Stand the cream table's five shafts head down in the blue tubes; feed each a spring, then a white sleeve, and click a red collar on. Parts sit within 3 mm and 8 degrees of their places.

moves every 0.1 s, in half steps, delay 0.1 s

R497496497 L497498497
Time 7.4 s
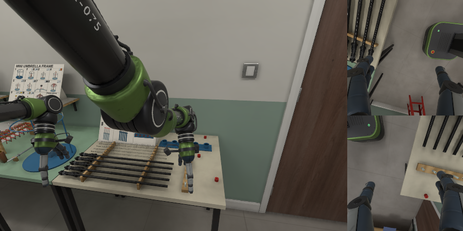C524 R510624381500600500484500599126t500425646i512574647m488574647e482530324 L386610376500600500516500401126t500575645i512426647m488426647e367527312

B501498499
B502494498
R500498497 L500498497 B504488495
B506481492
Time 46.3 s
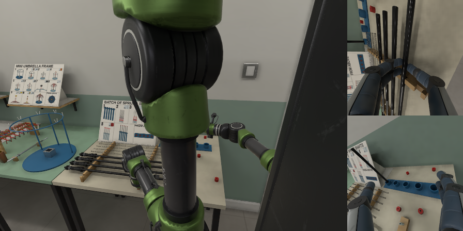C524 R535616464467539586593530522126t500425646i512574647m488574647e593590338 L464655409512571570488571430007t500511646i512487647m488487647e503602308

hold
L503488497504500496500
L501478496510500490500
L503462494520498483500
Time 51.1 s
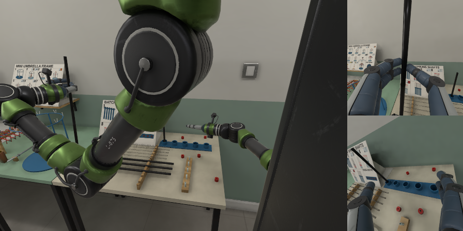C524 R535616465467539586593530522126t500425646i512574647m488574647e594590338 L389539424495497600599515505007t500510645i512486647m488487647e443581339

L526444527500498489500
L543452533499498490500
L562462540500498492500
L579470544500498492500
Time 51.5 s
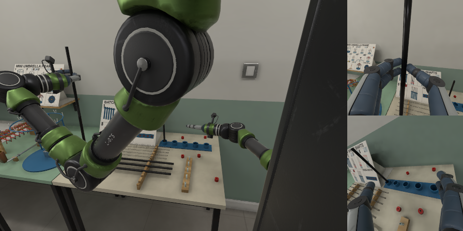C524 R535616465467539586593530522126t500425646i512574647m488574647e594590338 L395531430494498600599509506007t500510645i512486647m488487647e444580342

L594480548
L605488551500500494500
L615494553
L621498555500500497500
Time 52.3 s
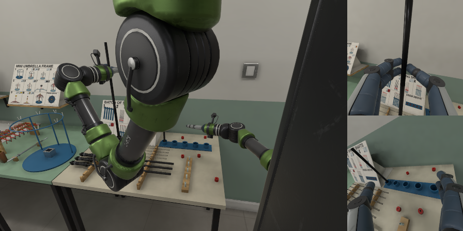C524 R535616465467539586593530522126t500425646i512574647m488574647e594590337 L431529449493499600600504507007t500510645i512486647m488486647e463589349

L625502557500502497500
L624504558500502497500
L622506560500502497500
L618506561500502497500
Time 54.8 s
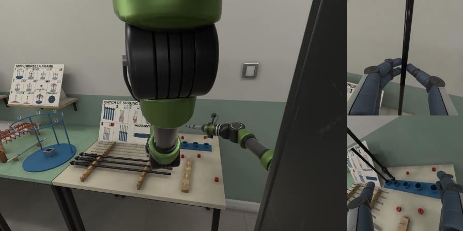C524 R535616465467539586593530522126t500425646i512574647m488574647e594590337 L496537492499500600600500501007t500510645i512486647m488486647e490587366

hold
hold
hold
hold
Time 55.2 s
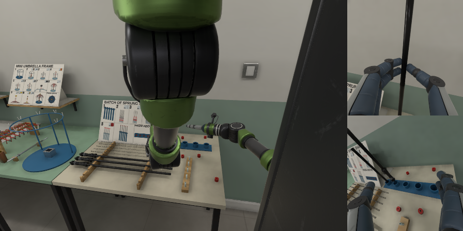C524 R535616465467539586593530522126t500425646i512574647m488574647e594590337 L496537492499500600600500501007t500510645i512486647m488486647e490587366

hold
hold
hold
L503498497
L504500496
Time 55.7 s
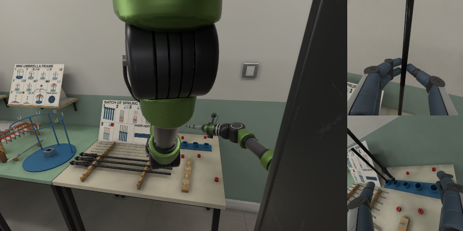C524 R535616465467539586593530522126t500425646i512574647m488574647e594590337 L496537492499500600600500501007t500510645i512486647m488486647e490587366

L504502493
L506504492
L507504490
L507504490
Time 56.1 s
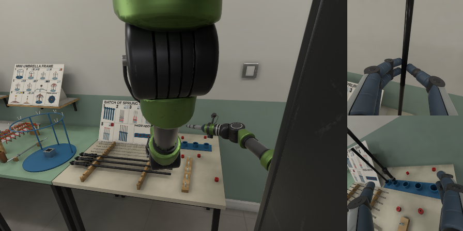C524 R535616465467539586593530522126t500425646i512574647m488574647e594590337 L497538491499500600600500501007t500510645i512486647m488486647e491588365

L506506492
L504506493
L504508493
L503508494
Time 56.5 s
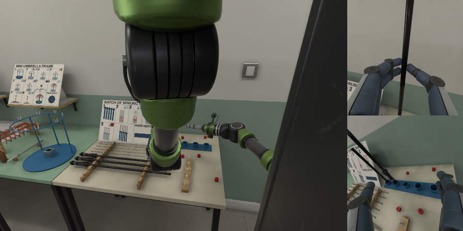C524 R535616465467539586593530522126t500425646i512574647m488574647e594590337 L497540490499500600600500501007t500510645i512486647m488486647e491589364

L504510496
L503510497
L503510497
L501510496
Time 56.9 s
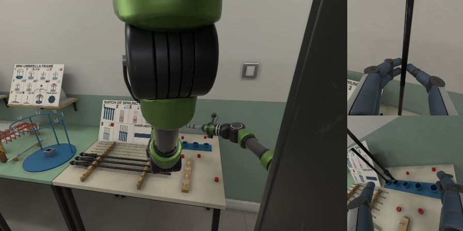C524 R535616465467539586593530522126t500425646i512574647m488574647e594590337 L498542490499500600600500501007t500510645i512486647m488486647e491590363

L500508497
L500506497
L501504499
hold
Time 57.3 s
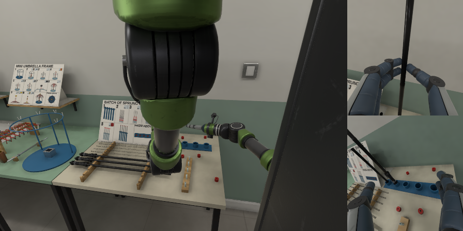C524 R535616465467539586593530522126t500425646i512574647m488574647e594590337 L498543490499500600600500501007t500510645i512486647m488486647e491590362

L503500497
hold
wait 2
L501512499
L501528499
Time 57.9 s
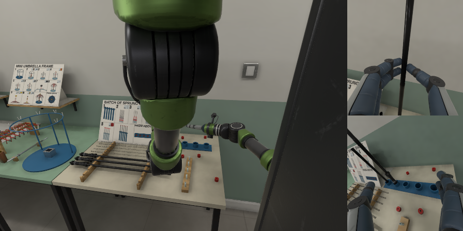C524 R535616465467539586593530522126t500425646i512574647m488574647e594590337 L498544490499500600600500501007t500510645i512486647m488486647e491590362

L503554500
L506574500
L506586500
L504588499
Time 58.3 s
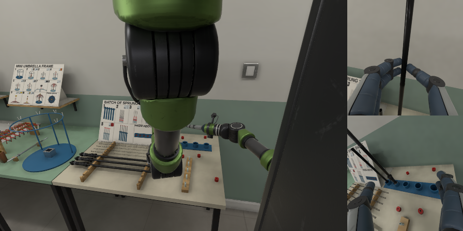C524 R535616465467539586593530522126t500425646i512574647m488574647e594590337 L498553491499500600600500501007t500510645i512486647m488486647e492592358

L501586499
L503586497
L503598497
L501614496
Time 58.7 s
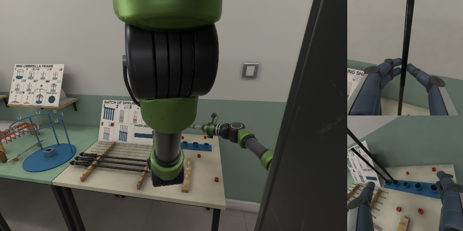C524 R535616465467539586593530522126t500425646i512574647m488574647e594590337 L498568491499500600600500501007t500510645i512486647m488486647e493595353

L501628496
L501634496
L500638497
L500636497
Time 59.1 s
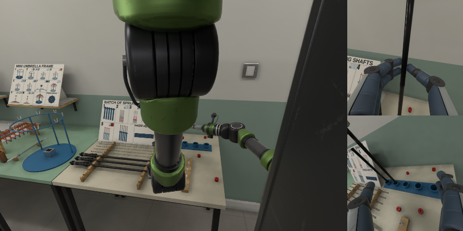C524 R535616465467539586593530522126t500425646i512574647m488574647e594590337 L498589491499500600600500501007t500510645i512486647m488486647e494596349

L500636497
L501630496
L501616496
L501598496
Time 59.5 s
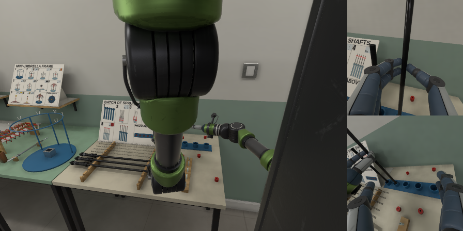C524 R535616465467539586593530522126t500425646i512574647m488574647e593590337 L498611491499500600600500501007t500510645i512486647m488486647e493596351

L503570497
L503544497499500499500
L501520499
hold
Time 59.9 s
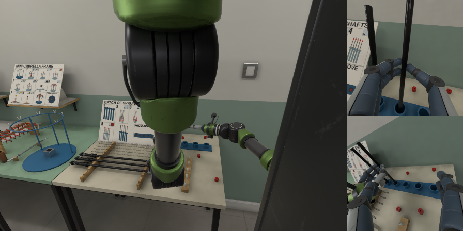C524 R535616465467539586593530522126t500425646i512574647m488574647e594590337 L498623491499500600600500501007t500510645i512486647m488486647e493594354

hold
hold
hold
R516498496 L502498490t500498500i500503499m500503499
R535498493 L503498483t500499500i500501500m500501500
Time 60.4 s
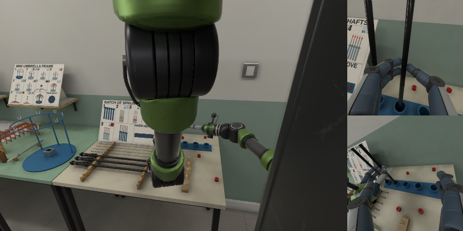C524 R535616464467539586593530522126t500425646i512574647m488574647e594590337 L498624491499500600600499501007t500510645i512486647m488486647e493594354

R564498488 L503498466t500501500i500498500m500498500
R585498484 L502498451t500502499i500497500m500497500
R584498483 L495504435501504513500t500504499i500496499m500496499
R570496485 L484508423504508527500t500507500i500496500m500496500
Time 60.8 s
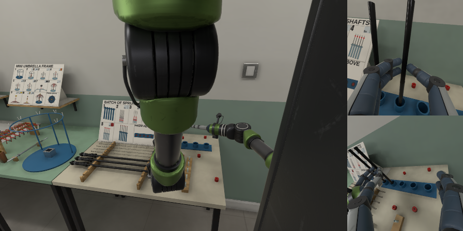C524 R545616463467539586593530522126t500425646i512574647m488574647e598592334 L498624485500501600600500500011t500512645i512484647m488484647e494597346

R543498489 L474516416504512544500i500498500m500498500
L467524412503514555500m500499500
L463528410503516561500t500502500
L462530409501518564500
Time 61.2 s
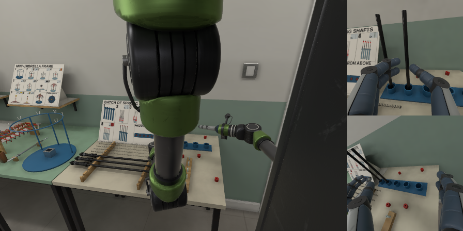C524 R552616462467539586593530522126t500425646i512574647m488574647e600593332 L494627472506500600597524494019t500518645i512482647m488482647e494600334

L460530410498520564500
L460530410493518565500
L457528410491518565500m500501500
R501498499 L456528409488518565500
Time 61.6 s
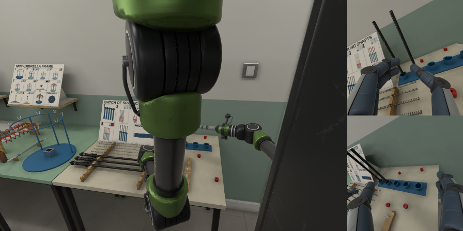C524 R552616462467539586593530522126t500425646i512574647m488574647e600593332 L488632457516505599581557484020t500519645i512482647m488481647e495602325

L452528410484516563500
L452528410481516563500
L450526409476516562500
L449526407474514559500
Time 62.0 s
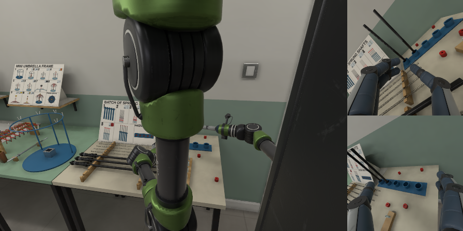C524 R552616462467539586593530522126t500425646i512574647m488574647e600593332 L480638442522521595553579471020t500519645i512482647m488482647e498602317

L448524406471514559500
L448524403467514558500
L450526406462514556500
L456526415460514553500
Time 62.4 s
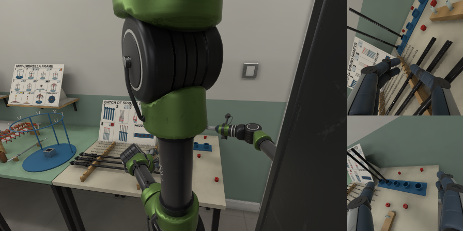C524 R552616462467539586593530522126t500425646i512574647m488574647e600593332 L471642427519543588522586454020t500519645i512482647m488482647e502602311

L468532433458518546500
L479536456460520542500
L492538486470518529500
L500538508480512520500
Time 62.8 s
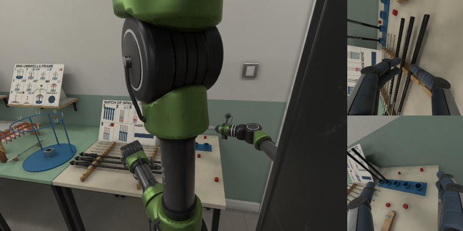C524 R552616462467539586593530522126t500425646i512574647m488574647e600593332 L466649416513566574495575435020t500519645i512482647m488482647e501602311

L504532518
L504522518
L503512511
hold
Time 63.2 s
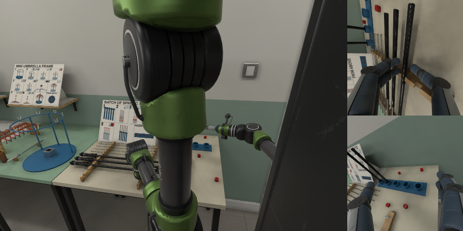C524 R552616462467539586593530522126t500425646i512574647m488574647e600593332 L466654419512571570488571430020t500519645i512482647m488482647e499602314

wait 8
L501498499
hold
L500498500
hold
hold
hold
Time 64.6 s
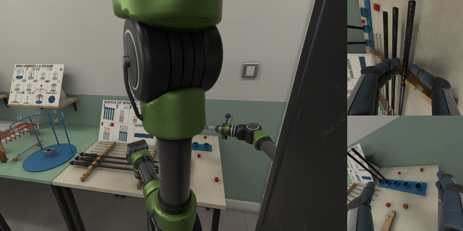C524 R552616462467539586593530522126t500425646i512574647m488574647e600593332 L466655419512571570488571430020t500519645i512482647m488482647e499602315

Lt500497501i500503500m500503500
Li500504499m500505499
Lt500496500i500505499m500505499
Lt500494499i500505499m500505499
Lt500494499i500504500m500505499
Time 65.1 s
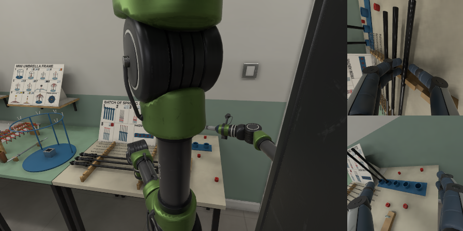C524 R552616462467539586593530522126t500425646i512574647m488574647e600593332 L466655419512571570488571430011t500515646i512486646m488487646e499602315

Lt500494499i500504499m500505499
Lt500494499i500504499
Lt500494499i500505499m500505499
Lt500493498
Lt500491497m500505498
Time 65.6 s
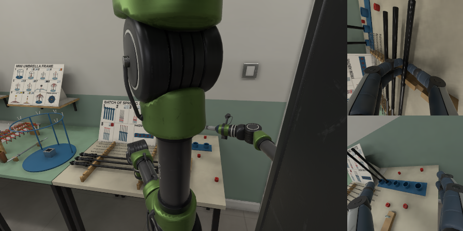C524 R552616462467539586593530522126t500425646i512574647m488574647e600593332 L466655419512571570488571430007t500512646i512488646m488488647e499602315

Lt500491496
Lt500491496
hold
hold
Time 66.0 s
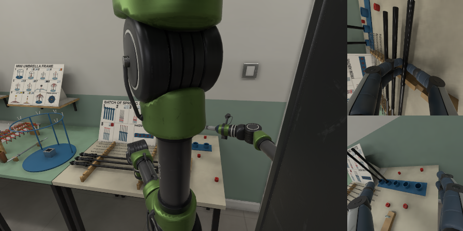C524 R552616462467539586593530522126t500425646i512574647m488574647e600593332 L466655419512571570488571430007t500511646i512487647m488487647e499602315

L503490497504500496500
L503480497511500492500
L503464497520498483500
L503450494530498476500
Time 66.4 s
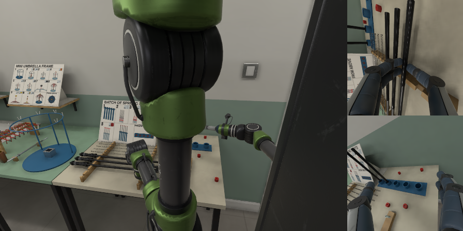C524 R552616462467539586593530522126t500425646i512574647m488574647e600593332 L466653419514568572490573433007t500511646i512487647m488487647e500602313

L500438494534496472500
L497430494539496471500
L496424496537494469500
L492418497537492469500
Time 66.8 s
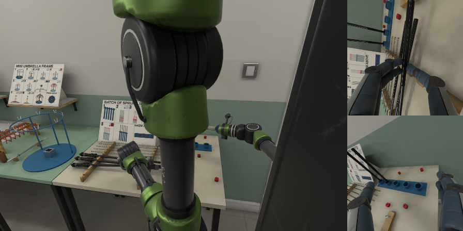C524 R552616462467539586593530522126t500425646i512574647m488574647e600593332 L466643419522551583504585447007t500511646i512487647m488487647e503602310

L487412498536490468500
L484406498536490468500
L480402500534488467500
L477398500534488467500
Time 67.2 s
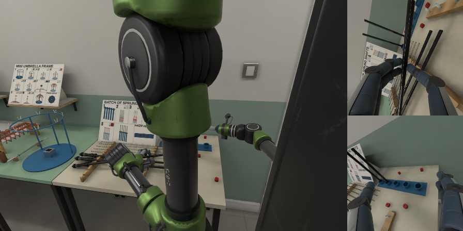C524 R552616462467539586593530522126t500425646i512574647m488574647e600593332 L464628419524529593522591466007t500511646i512487647m488487647e505602309

L470394501533486465500
L466392502532486464500
L459390504527484462500
L452388505525484462500
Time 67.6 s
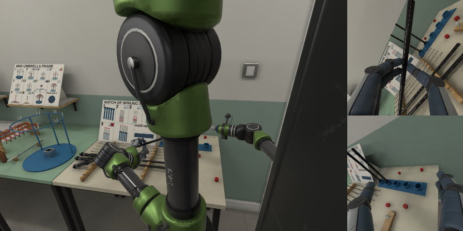C524 R552616462467539586593530522126t500425646i512574647m488574647e600593332 L459610420520507598543589485007t500511646i512487647m488487647e504602311

L445388506522484462500
L440388508519486465500
L436392509515486463500
L431394509510488465500
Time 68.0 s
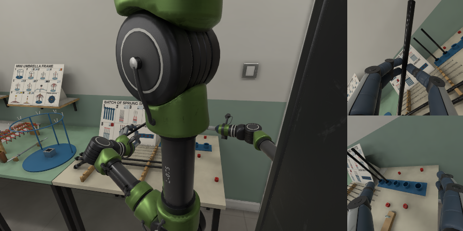C524 R552616462467539586593530522126t500425646i512574647m488574647e600593332 L450592422511493599561579499007t500511645i512487647m488487647e498602316

L425398512505492465500
L419402512500496466500
L414406512498498466500
L408410511495500466500
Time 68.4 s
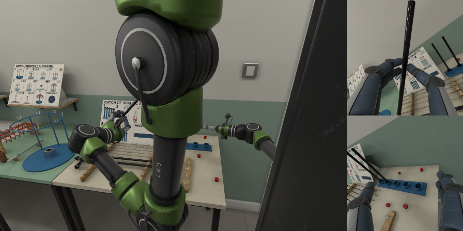C524 R552616462467539586593530522126t500425646i512574647m488574647e600593332 L437576424504489599576565504007t500511645i512487647m488487647e486601324

L404416513495500466500
L402420514495500466500
L398426516495500466500
L394432514495498466500
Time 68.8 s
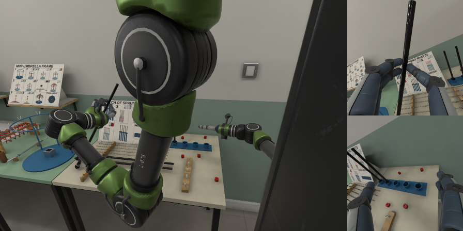C524 R552616462467539586593530522126t500425646i512574647m488574647e600593332 L421562427502492600587549502007t500511645i512487647m488486647e469596333

L389438515495498466500
L389446515496498467500
L404456513498500472500
L422466509497500477500
